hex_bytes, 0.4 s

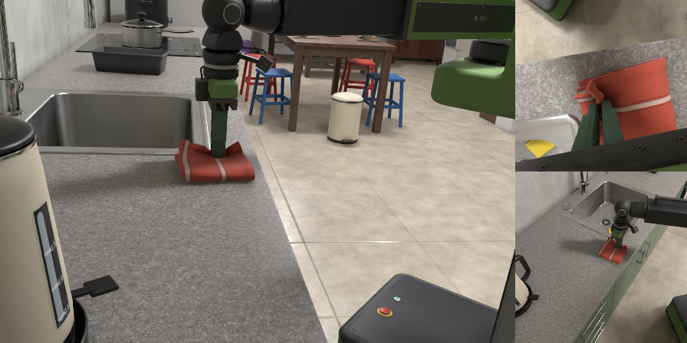R -55 325 944, 0 100 4, 20 4 -98, 7. Camera 1261, 2 36 93, 100 -6 0

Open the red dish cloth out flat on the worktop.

8098347FE800800800F47
